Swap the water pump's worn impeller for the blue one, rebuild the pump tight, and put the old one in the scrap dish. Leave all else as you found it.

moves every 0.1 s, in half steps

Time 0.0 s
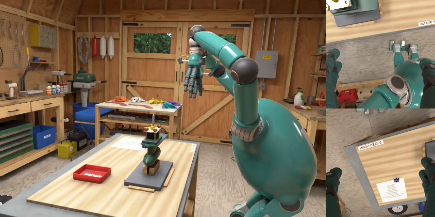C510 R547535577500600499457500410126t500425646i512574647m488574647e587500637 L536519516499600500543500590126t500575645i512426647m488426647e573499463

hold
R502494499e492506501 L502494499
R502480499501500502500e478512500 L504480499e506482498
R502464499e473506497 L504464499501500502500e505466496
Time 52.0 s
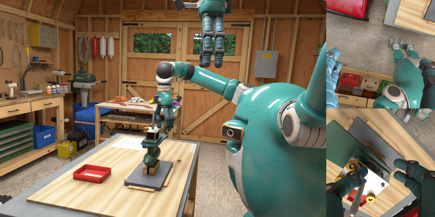C510 R504562493502600501551500414041t500472645i512530647m488530646e531503561 L525494385499600500503500600126t500575645i512426647m488426647e588467357

R520500524t500503500
R509500529t500498501
R499500530t500495501
R491500531t500492502
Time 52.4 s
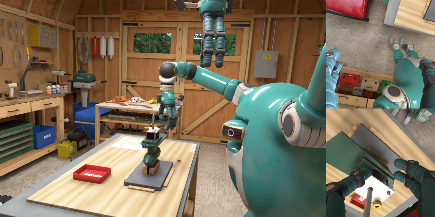C510 R506562498502600501550499414035t500478644i512530647m488530646e534503566 L526494385499600500503500600126t500575645i512426647m488426647e588467357

R484500530t500489502
R478500521t500487502
R478502504t500490502
R482500487t500498500e492494486
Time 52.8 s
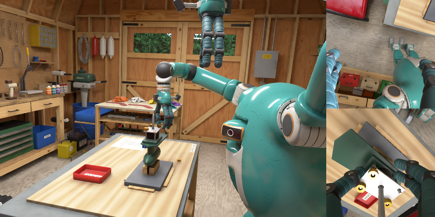C510 R502562501502600500550499413048t500465646i512530647m488530646e535504568 L525494385499600500503501600126t500575645i512426647m488426647e588467357

R485498478t500503500
R488498475
R496504474
R507500469t500505499
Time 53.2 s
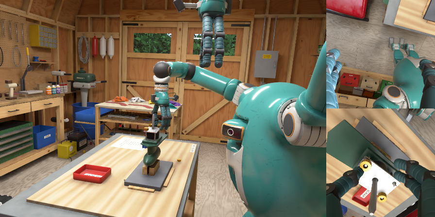C510 R500562496502600501550500413050t500462646i512530647m488530646e533503563 L525494385499600499503501600126t500575645i512426647m488426647e588466357

R516500468t500508499
R522500474t500511498
R529500493t500513498
R528498513
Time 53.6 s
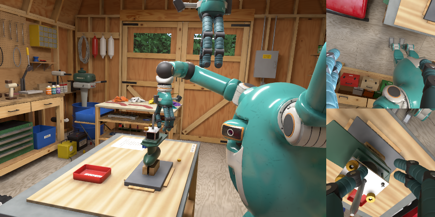C510 R504562493502600501551500414041t500472645i512530647m488530646e531503561 L525494385499600500503500600126t500575645i512426647m488426647e588466357

R520498524t500503500
R509500529t500497501
R499502530t500495501
R491502531t500491502
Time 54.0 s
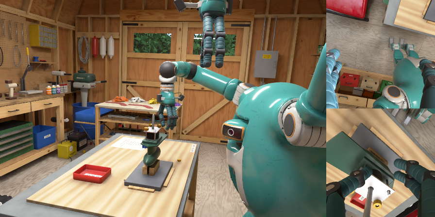C510 R506561498502600501551499414035t500478644i512530647m488530646e535503566 L526494385499600500503500600126t500575645i512426647m488426647e588466357

R483502528t500488502
R478502521t500487503
R476502509t500489502
R478500500t500498500
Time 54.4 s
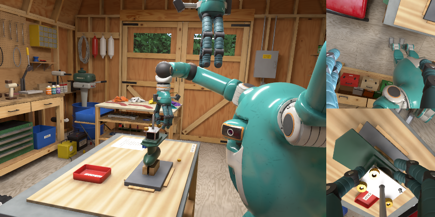C510 R501562502502600500550499414048t500465646i512530647m488530646e536503568 L525494385499600500503501600126t500575645i512426647m488426647e588467357

R488498496t500503499
hold
Rt500503500
hold
R499500498
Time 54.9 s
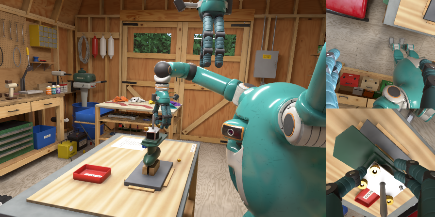C510 R500561502502600501550499414044t500469646i512530647m488530646e535504567 L526494385499600500503501600126t500575645i512426647m488426647e588466357

R498500484
R495500470
R500500466
R506500466
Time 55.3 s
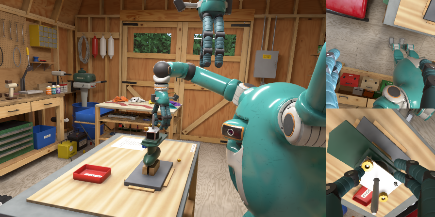C510 R500561497502600501550500414049t500464646i512530647m488530646e533503563 L525494385499600499503501600126t500575645i512426647m488426647e588466357

R515500471498498501500t500506499
R521500477t500509498
R528500494t500511498
R526500511t500507499
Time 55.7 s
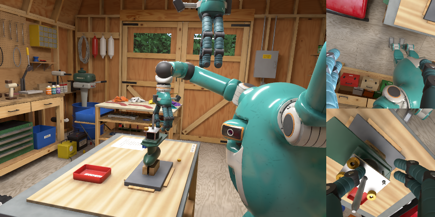C510 R502561492501600500552500415044t500469645i512530647m488530646e531503562 L525494385499600500503500600126t500575645i512426647m488426647e588466357

R521500526
R511500530
R500500532t500497501
R491502531t500493502
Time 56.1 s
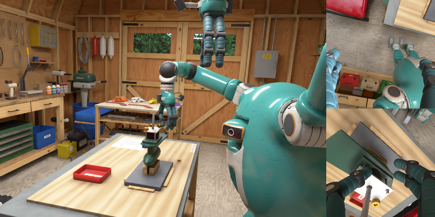C510 R506561498502600500551499414034t500479643i512530647m488530646e535503566 L526494385499600500503500600126t500575645i512426647m488426647e588466357

R484500530t500489502
R479500523t500486503
R475502507t500485503
R479502489t500492501
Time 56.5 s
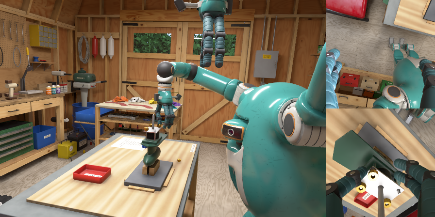C510 R502561502502600500551499414045t500467646i512530647m488530646e536504568 L525494385499600499503501600126t500575645i512426647m488426647e588466357

R485498478t500501500
R490498474
R498500473
R506500470t500505499
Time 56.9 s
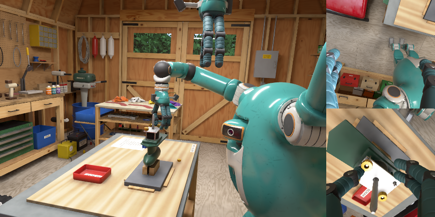C510 R500561497501600500551500414049t500463646i512530647m488530646e533504564 L526493385499600499503501600126t500575645i512426647m488426647e588466357

R515500471t500507499
R521500477t500510499
R528500494t500511498e505490502
R526500511
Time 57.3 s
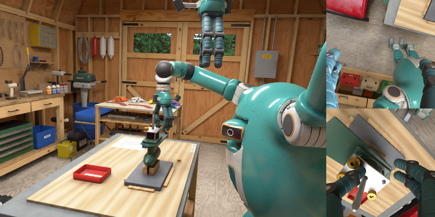C510 R502561492501600500552500414043t500469645i512530647m488530646e532503562 L525494385499600500503500600126t500575645i512426647m488426647e588467357

R521500526t500504499
R511500530
R499502530t500497501
R491502531t500493502
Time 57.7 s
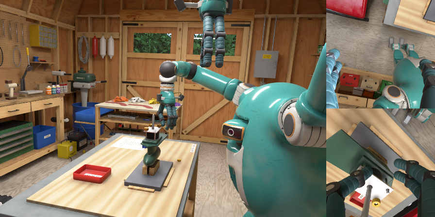C510 R506561498501600500551499414033t500480643i512530647m488530646e535502566 L526494385499600500503500600126t500575645i512426647m488426647e588467357

R485500529t500489503
R479500523t500486503
R476504505t500485503
R480504488
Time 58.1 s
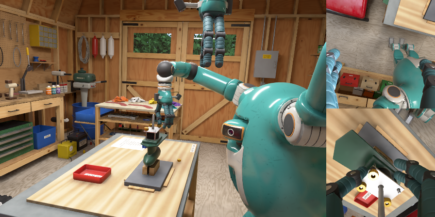C510 R502561502502600500551499414045t500468646i512530647m488530646e536503568 L525494385499600499503501600126t500575645i512426647m488426647e588467357

R485500478t500499500
R488498475t500503500
R496500474
R506500470t500505499
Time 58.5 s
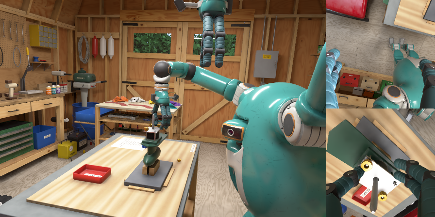C510 R500561497501600500551500414049t500463646i512530647m488530646e533503564 L526493385499600499503501600126t500575645i512426647m488426647e588467357

R515500471t500507499
R521500477t500510499
R528498494t500511498
R526498511t500506499
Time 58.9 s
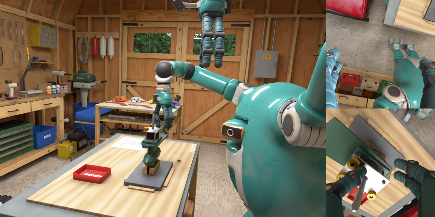C510 R503561492501600500552500414042t500471645i512530647m488530646e532503562 L525494385499600500503500600126t500575645i512426647m488426647e588467357

R520500524
R511500528t500499500
R499500530t500496501
R491500531t500493502
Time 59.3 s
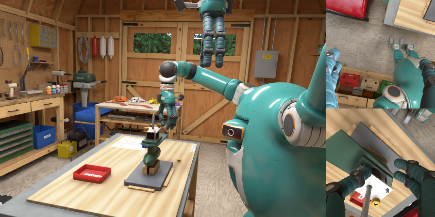C510 R506561498502600500551499414035t500478643i512530647m488530646e535503566 L526494385499600500503500600126t500575645i512426647m488426647e588467357

R484500530t500490502
R478502521t500488503
R476502509t500491501
R478500500t500498500
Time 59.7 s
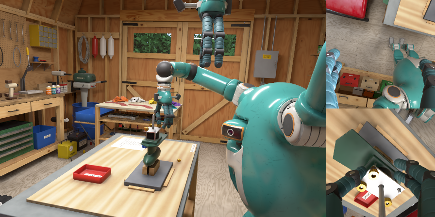C510 R502561502502600500551499414046t500467646i512530647m488530646e536504568 L525494385499600500503501600126t500575645i512426647m488426647e588467357

R488500496t500501500
Rt500503500
hold
hold
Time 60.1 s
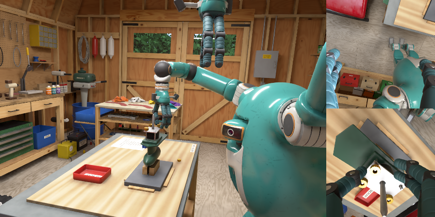C510 R500561502502600500551499414044t500469646i512530647m488530646e535504567 L526493385499600500503500600126t500575645i512426647m488426647e588467357

R498502505t500505500i500496500m500496500
R495504510t500506500i500495500m500495500
R495502510500498500500t500506500i500495500m500495500
R497500508t500506500i500495500m500495500
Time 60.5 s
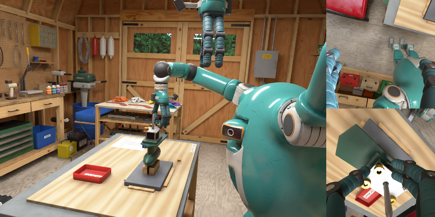C510 R499561503502600500552499414033t500475646i512525646m488525646e536504568 L526494385499600500503500600126t500575645i512426647m488426647e588467357

R496500506500498500500t500506500i500495500m500495500
R498500505t500506500i500495500m500495500
R497500503502498499500t500506500i500495500m500495500
R499500503t500506500i500495500m500495500
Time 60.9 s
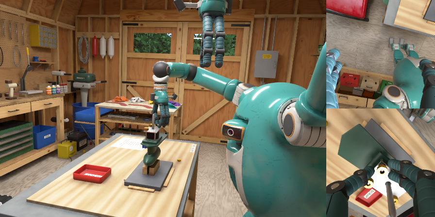C510 R499562504502600501553500415020t500482646i512519646m488519646e536504569 L526494385499600500503500600126t500575645i512426647m488426647e588467357

R500500500500498500500t500506500i500495500m500495500
R500500500t500506500i500495500m500495500
R498500501500498500500t500506500i500495500m500495500
R499500503500496500500t500500499i500495500m500500499
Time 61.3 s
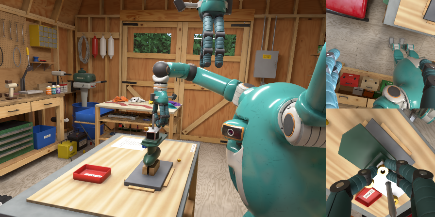C510 R499561504502600501554500416010t500487646i512514647m488516647e536504569 L526494385499600500503500600126t500575645i512426647m488426647e588467357

Ri500495500m500500499
R500500500500498500500t500506498i500498499m500496499
R498500501500492500500t500511497i500497498m500492498
R498500501500478500500i500497498
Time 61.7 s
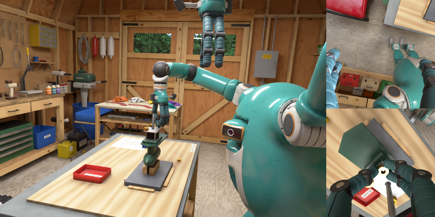C510 R498561505502600501559499419008t500489646i512513646m488516647e536505569 L526494385499600500503500600126t500575645i512426647m488426647e588467357

R499500498498442501500i500495498m500492498
R499498498498406501500t500507497e497506499
R499498498500388500500t500508497m500491497
R500498496500384500500t500509496i500494498
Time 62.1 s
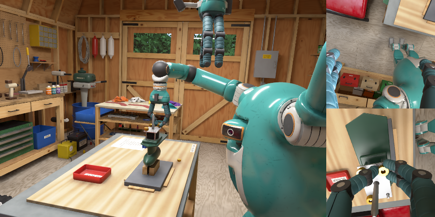C510 R498561504502600501597498475008t500489646i512512646m488515647e535506569 L525494385499600500503500600126t500575645i512426647m488426647e588466357

R500500496498382501500t500511495i500493497m500490496
R501498497498390501500
R504498499500432500500
R502500499500474500500
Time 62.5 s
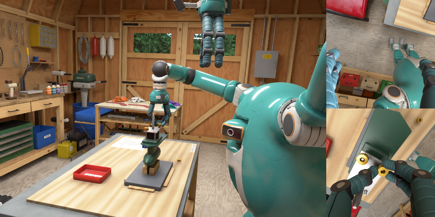C510 R498561504502600500593498537007t500489646i512511646m488515647e534509568 L525494385499600500503500600126t500575645i512426647m488426647e588466357

hold
hold
R502488499500514500500
R500476500500528500500
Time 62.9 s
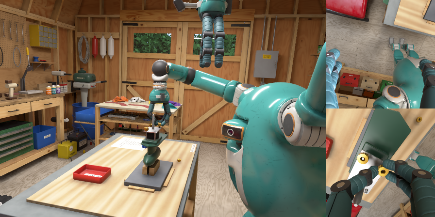C510 R498559503502600500595498532007t500489646i512512646m488515647e534509568 L525494385499600500503501600126t500575645i512426647m488426647e588466357

R500466500500540500500e505472496
R501466504500546500500
R505468524502532499500
R512478549
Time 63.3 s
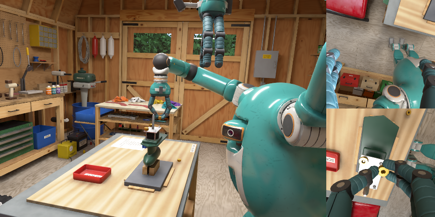C510 R498552507502600501600498507007t500489646i512512646m488515647e536504569 L525494385499600500503500600126t500575645i512426647m488426647e588467357

R520512574500506500500
R524546591500508500500
R525566598500512500500
R525574593501514502500
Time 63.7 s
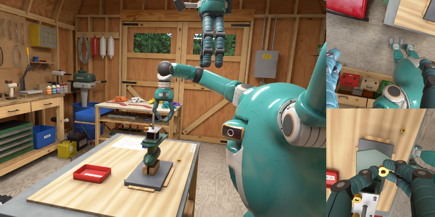C510 R503563526502600500600498500007t500489646i512512646m488515647e548508582 L525494385499600500503500600126t500575645i512426647m488426647e588467357

R525580587501516502500
R522584586500518500500
R521586582500518500500
R519590578501518502500
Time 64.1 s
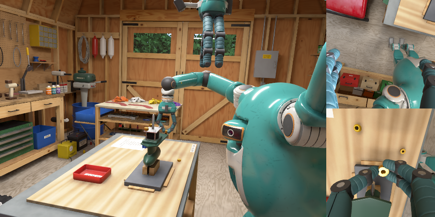C510 R508581545501600500599499487007t500489646i512512646m488515647e562513593 L526494385499600500503500600126t500575645i512426647m488426647e588467357

R517594573501516502500e547512523
R517598566500514500500e531514514
R515600556500512500500
R511596545501508502500
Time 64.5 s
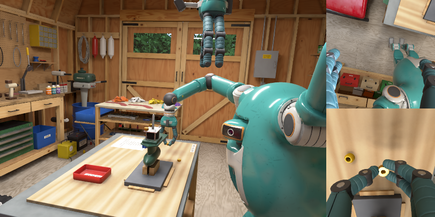C510 R512603558501600500597499477007t500489646i512512646m488515647e570517597 L526494385499600500503500600126t500575645i512426647m488426647e588466357

R506578528
R502556512
R501536502
R500522500500500500500
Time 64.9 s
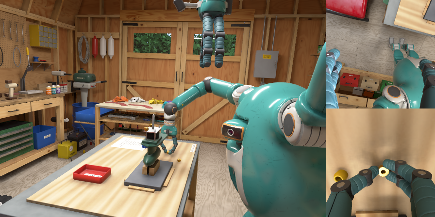C510 R512614561500600500597500477007t500489646i512512646m488515647e569521597 L526494385499600500503500600126t500575645i512426647m488426647e588467357

R500510500
hold
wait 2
R500502500
R500504500
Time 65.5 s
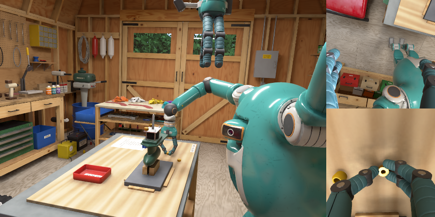C510 R512615561500600500597500477007t500489645i512512646m488515647e569522597 L526494385499600500503500600126t500575645i512426647m488426647e588467357

R500500500
hold
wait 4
Rt500510496i500495498m500491497
Rt500504498i500498499m500496499
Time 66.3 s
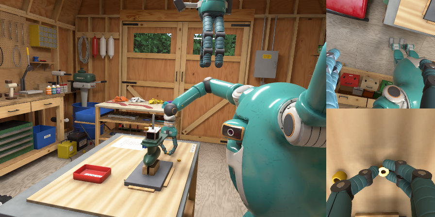C510 R512615561500600500597500477007t500489645i512512646m488515647e569522597 L526494385499600500503501600126t500575645i512426647m488426647e588467357

Rt500499500i500501500m500501500
R500496500t500498500i500501500m500502500
R500478500t500498500i500503500m500503500
R499456498t500497500i500504500m500504500
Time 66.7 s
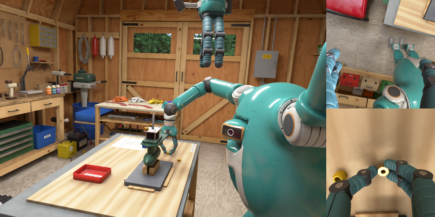C510 R512613561500600500597500477012t500487646i512514646m488518647e569521597 L525494385499600500503501600126t500575645i512426647m488426647e588467357

R495430487t500493500i500507500m500506500
R487412473i500504501m500503500
R482404458m500499500
R477404445499502498500i500501500
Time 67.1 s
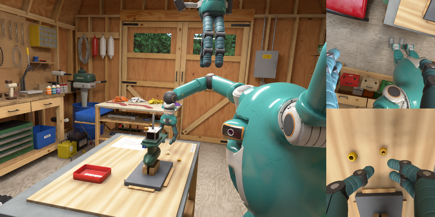C510 R510595556499600500597501477023t500480646i512519647m488521647e569516596 L526493385499600500503501600126t500575645i512426647m488426647e588466357

R472410434
R468414427499502498500
R466418423e434480463
R464422422499502498500
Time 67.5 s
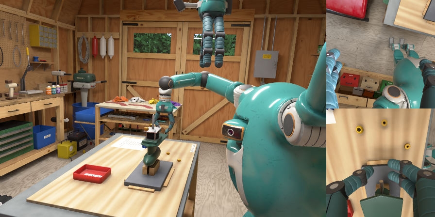C510 R503576540500600500597500475023t500480646i512520646m488520647e558513591 L526494385499600499503501600126t500575645i512426647m488426647e588466357

R462426418
R463432416499502498500
R462434412
R460440413
